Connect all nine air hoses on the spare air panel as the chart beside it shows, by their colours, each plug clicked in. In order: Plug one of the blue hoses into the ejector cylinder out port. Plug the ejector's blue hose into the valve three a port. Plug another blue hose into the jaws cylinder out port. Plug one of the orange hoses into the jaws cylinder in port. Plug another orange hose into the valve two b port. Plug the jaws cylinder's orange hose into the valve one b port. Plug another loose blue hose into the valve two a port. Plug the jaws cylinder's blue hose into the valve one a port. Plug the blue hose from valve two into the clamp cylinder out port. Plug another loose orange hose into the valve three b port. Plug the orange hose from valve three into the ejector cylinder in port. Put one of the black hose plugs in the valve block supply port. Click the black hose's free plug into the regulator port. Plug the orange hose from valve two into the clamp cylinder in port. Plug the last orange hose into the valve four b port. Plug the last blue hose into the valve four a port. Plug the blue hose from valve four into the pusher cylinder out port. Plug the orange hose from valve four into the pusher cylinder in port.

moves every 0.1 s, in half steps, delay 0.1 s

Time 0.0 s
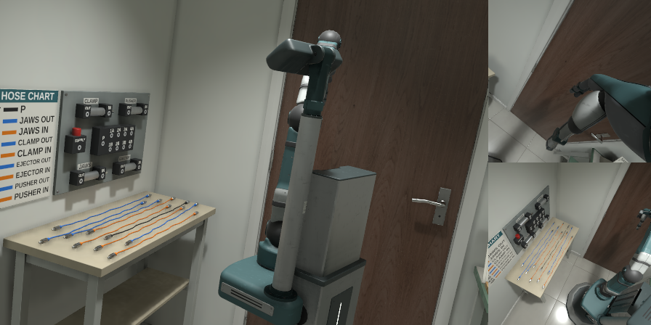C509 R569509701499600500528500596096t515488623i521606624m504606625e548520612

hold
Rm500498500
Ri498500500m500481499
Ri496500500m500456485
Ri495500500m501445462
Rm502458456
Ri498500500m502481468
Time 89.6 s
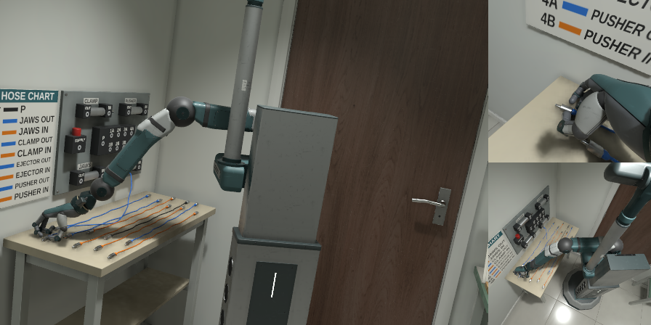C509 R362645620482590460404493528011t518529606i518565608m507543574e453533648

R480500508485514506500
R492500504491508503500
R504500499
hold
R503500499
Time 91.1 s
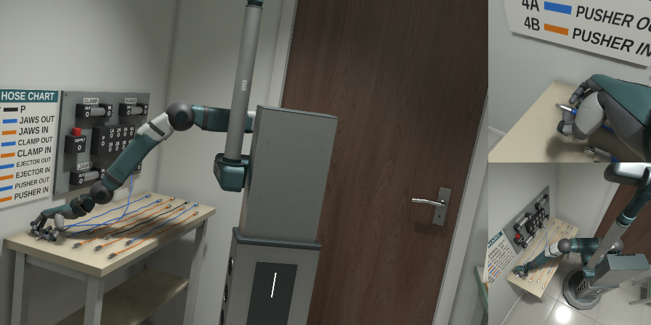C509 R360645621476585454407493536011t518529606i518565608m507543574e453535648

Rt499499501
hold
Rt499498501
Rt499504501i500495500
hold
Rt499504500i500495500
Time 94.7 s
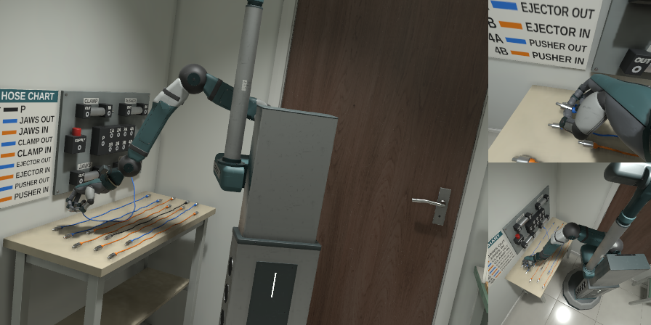C509 R380621641474581448419511557000t518534606i518557608m506537572e461500658

R540444581484532484500
R538446582485532487500
R534450581485532487500
R532450580485534487500
R532450580485534487500
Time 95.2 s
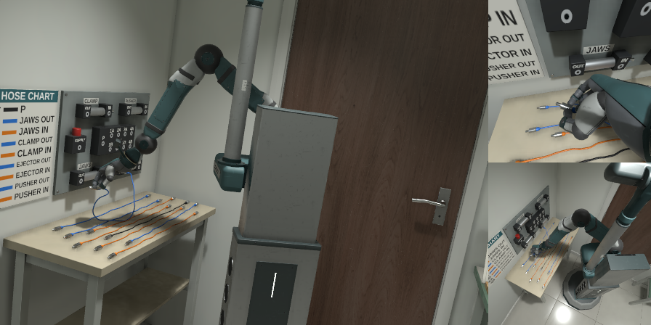C509 R390607662468577446442529576000t518534606i518557608m506537572e471484668

R531452582487534489500
R530454582487534489500
R530454582487534489500
R528454581487534489500
R528456581487536489500
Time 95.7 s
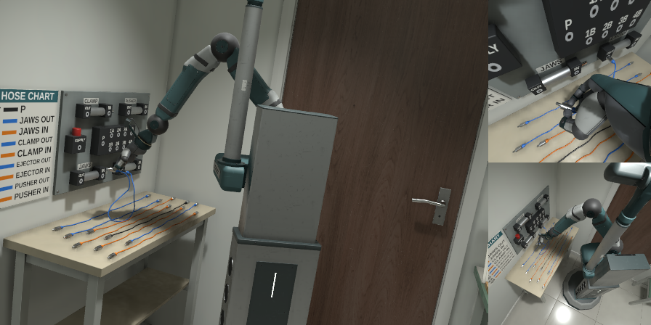C509 R398594683457574448472544585000t518534606i518557608m506537572e482473676

R528456581488536492500
R525456582488534492500
R523458582488534492500
R521458581488536492500
R521458581488536492500
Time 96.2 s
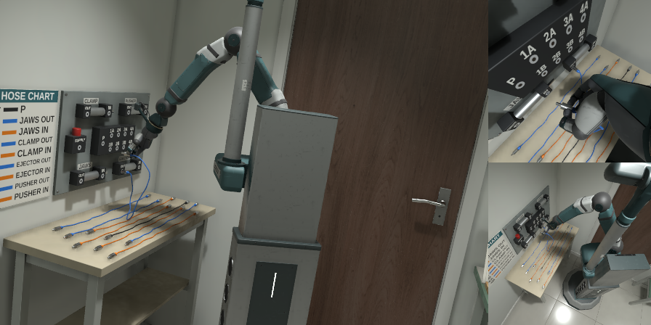C509 R404583705447572455505555583000t518534606i518557608m506537572e491467682

R519456582488534492500
R514458583490532492500
R509462581491530495500
R500470568494520498500
R494480549498510499500
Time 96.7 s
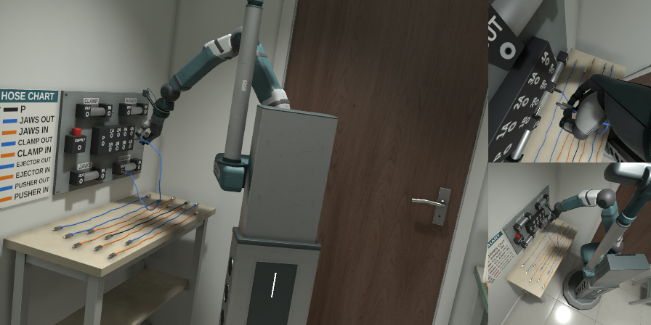C509 R406572725439571465530561573000t518534606i518557608m506537572e495466687

R495490528
R499496510500502500500
hold
hold
hold
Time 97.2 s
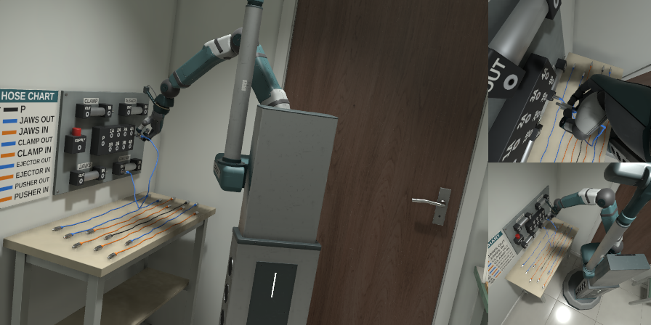C509 R405571729438571466532562572000t518534606i518557608m506537572e495467688

hold
hold
hold
hold
hold
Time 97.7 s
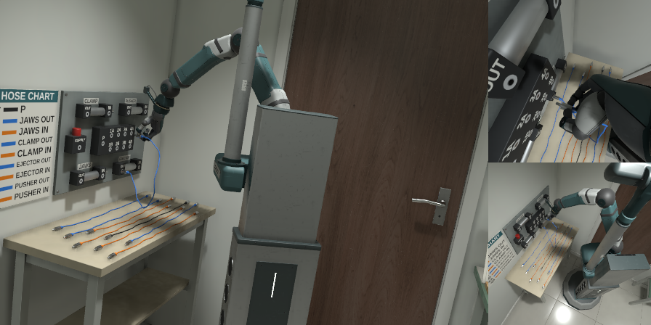C509 R405571729438571466532561572000t518534606i518557608m506537572e495467688

hold
hold
hold
hold
hold
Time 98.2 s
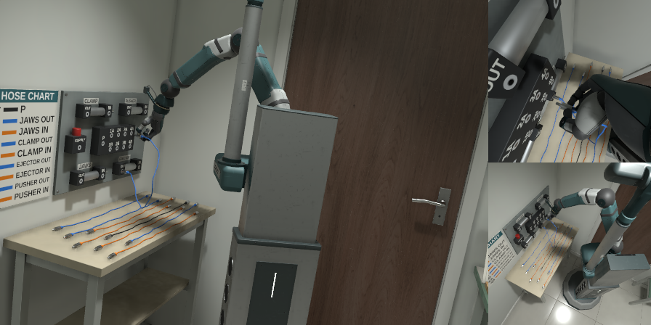C509 R405571729438571466532561572000t518534606i518557608m506537572e495467688

R488502504
R473502510498502499500
R466504512
R469504511498502499500
R476502509
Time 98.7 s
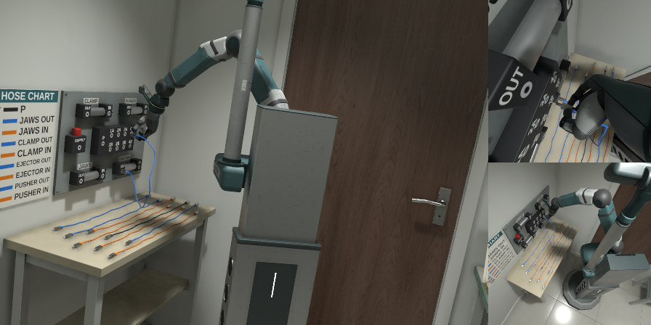C509 R399572731438571466533562571000t518534606i518557608m506537572e491470691

R484500505
R491500503
R493500502
R495500503
R495500503
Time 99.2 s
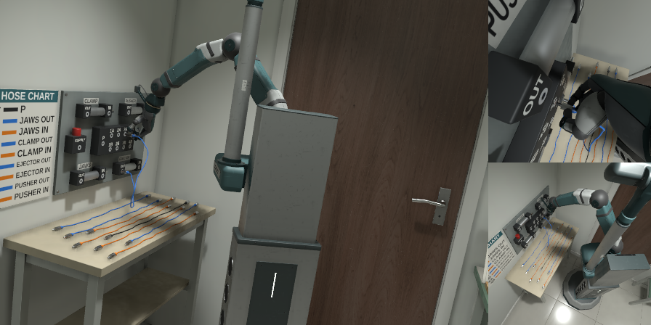C509 R396572732438571466533562571000t518534606i518557608m506537572e488472691

R495500503
R495498503
hold
R497500501
hold
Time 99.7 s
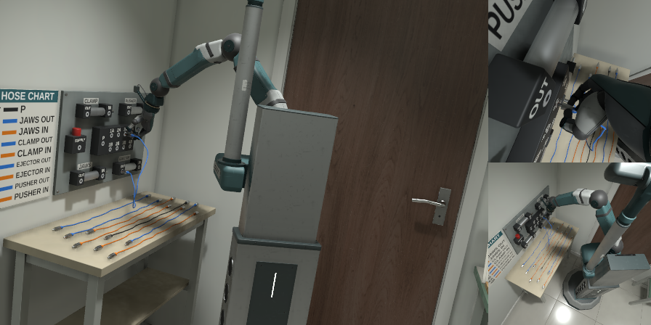C509 R395572733438571466533562571000t517534606i518557608m506537572e488473692

hold
hold
Rt501503499i501497499m500507502
R496500501t502510496i502491495m500506501
R493500502t502517491i503485490m501503499
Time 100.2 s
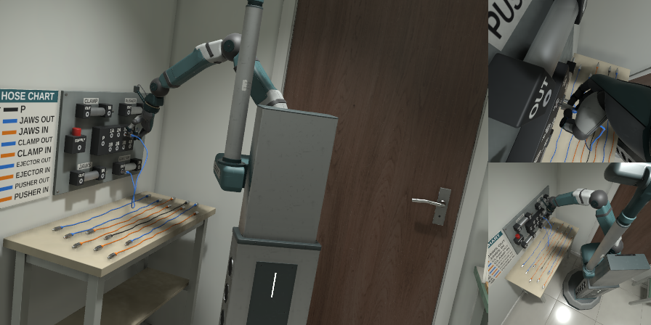C509 R395572733438571466533562571000t517534606i519557608m506540573e488473692

R491498503t503521487i504481486m501500497
R488498504m500500497
R486500504i504480486m500500497
Rm500500497
Rm500500497
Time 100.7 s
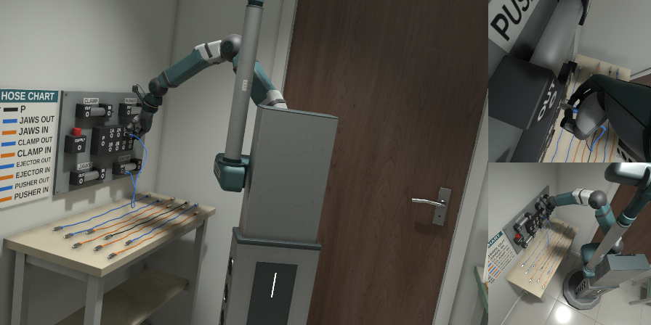C509 R394572733438571466533562571000t516535606i518557608m507542569e487474692

R497500501
R500500500m500500497
hold
hold
Rt502511495i502489494
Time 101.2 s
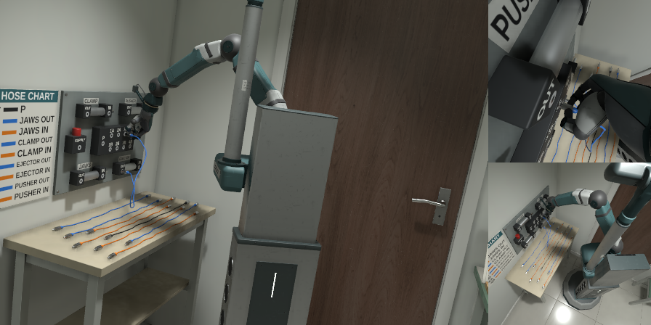C509 R394572733438571466533562571000t516535606i518557608m507542565e487473692

R500500500t499500500i500499500m500500501
Rt500498500i500502500
R500500500t500496500i500504500
Rt500496500m500500501
hold
Rt501500500i500502500m500501503
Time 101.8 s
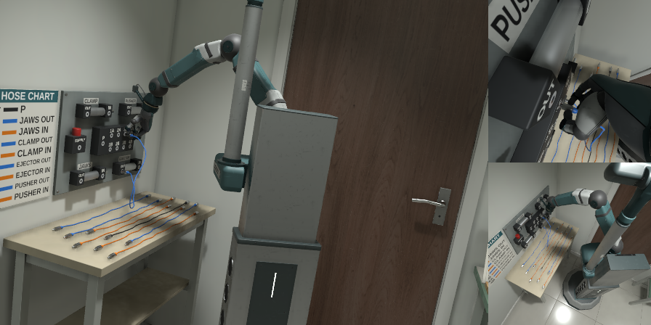C509 R394572733438571466533562571005t516532606i518561608m507542566e487473692

Rm500501505
Rm500501506
Rt501500500
R504500499m500501503
R511500497
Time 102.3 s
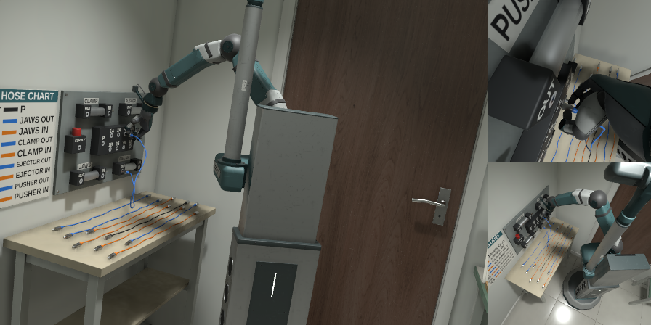C509 R394572733438571466533562571007t517531606i518563608m507543573e487473692

R516500495
R516500495
R511500497
hold
R503500499
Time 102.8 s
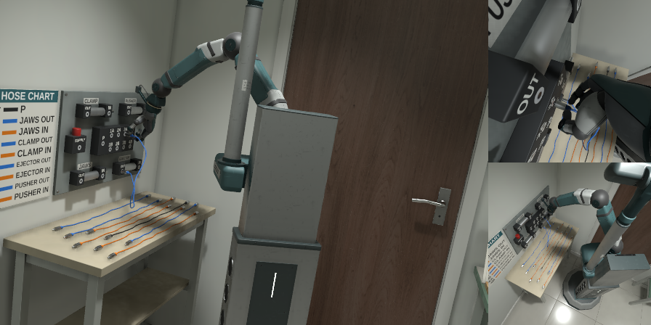C509 R397572732438571466533562571007t517531606i518563608m507544574e489471691

hold
hold
R500500500
hold
Rt500505500i500494499
R499500497
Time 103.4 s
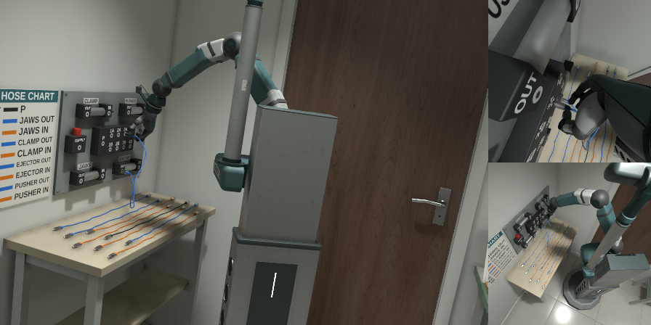C509 R397572732438571466533562571006t517532606i518562608m507544574e489471691

Ri500495500
Ri500495500
Rt500499499i500498499
Rt501502498i501495497m500500498
R499498502t501507496i501493495m500500497
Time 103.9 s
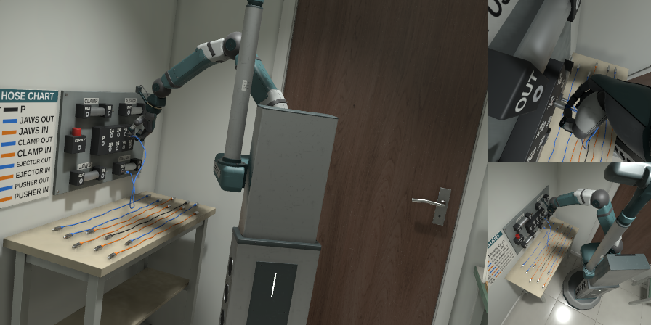C509 R397572732438571466533562571001t517534606i519557608m507544574e489471691

R497498503t501508496m500500497
R495496503t501509496i502492496m500500497
R492498504i502491496m500500497
Rm500500497
Rm500500497
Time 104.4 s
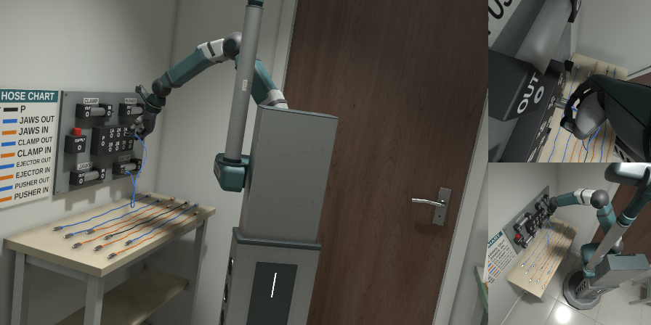C509 R397572732438571466533562571000t517536606i520556608m507544569e489472691

Rm500500497
hold
Rt502508496i501491495m500500497
hold
hold
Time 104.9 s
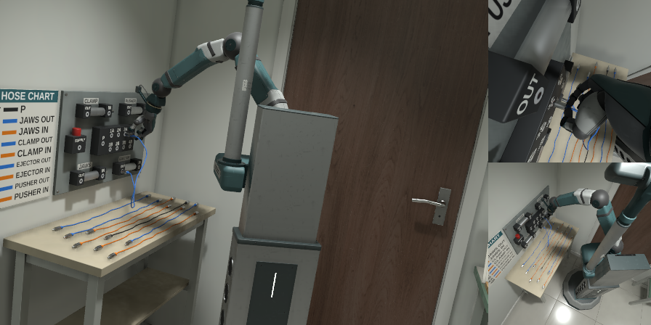C509 R397572732438571466533562571000t517536606i520556608m507544564e489472691

R491498503t502510495i501489494m500501499
R486498504t503515492i502485490
R484498503t504516491i503484489
R484498505
R482498504t504517491i504483489
R482498504
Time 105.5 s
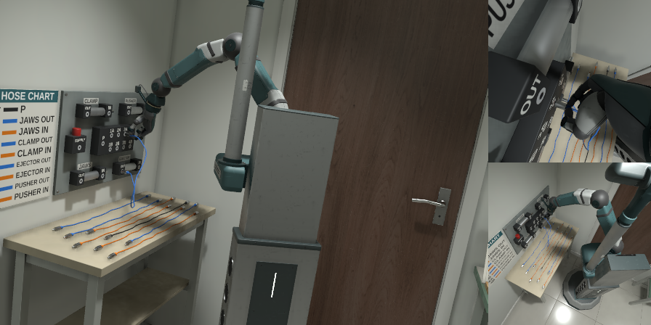C509 R396571732438571466533562571000t516536606i519556608m507545563e488472692

R489500503
R495500503
hold
hold
R503500499t503515491i503484489
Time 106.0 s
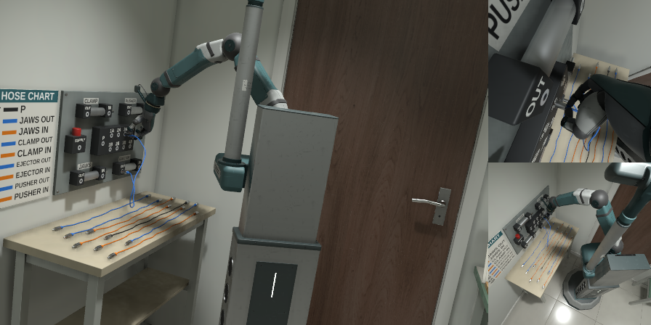C509 R396571732438571466533562571000t516537606i518556608m507545563e488472692

R507500498t503513492i503485491
R507500498t502511494i502487493m500501499
R507500498t501508495i501490494
Rt501509495
Ri501489492
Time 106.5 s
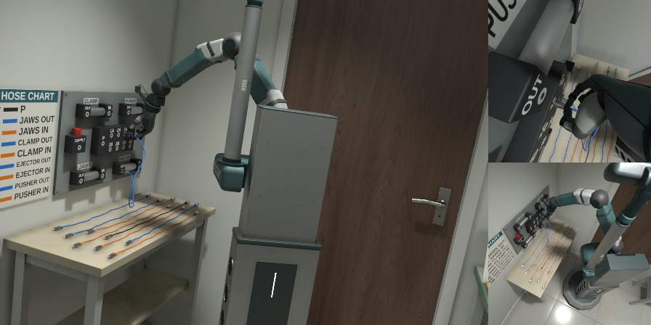C509 R397571732438571466533562571000t518536606i519556609m507546562e489472691

Rt500510494i502490493
Rt500508496i502492495
Rt500503499i501497499
Rt500499500i500501500
Rt500496500i499503500
Rt500494501i499506500
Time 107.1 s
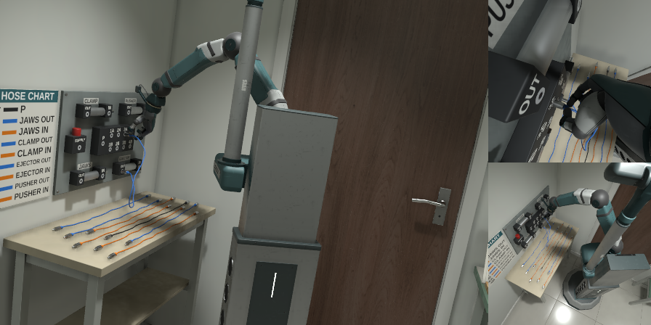C509 R397571732438571466533562571002t518535606i519556608m507546562e489471691

Rt500491501i499510499m500499505
Rt499496500m500499506
Rm500498508
Ri500501500m500499507
hold
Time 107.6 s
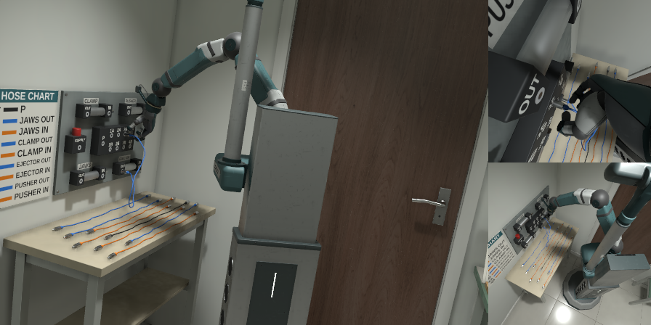C509 R397571732438571466533562571012t517528607i518566607m507543571e489471691

R502498501m499500503
R509490505500502500500
R519482506m500500501
R536480499500504500500
R554484491
